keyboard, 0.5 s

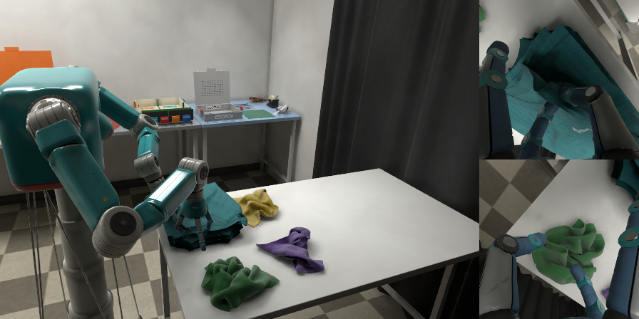R -121 635 917, 0 100 0, 93 0 37, 45, tips 0 -29 123, 95 0 110, 0 29 123, -96 0 109. L -225 695 1125, 37 93 5, -86 36 -36, 0, tips 0 8 120, 75 0 122, 0 -6 119, -75 0 122. Base. Camera 1615, 1 39 92, 100 -3 0

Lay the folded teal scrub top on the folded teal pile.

R> x1 L> a10 f28 s13 i7 q1 l8 x1
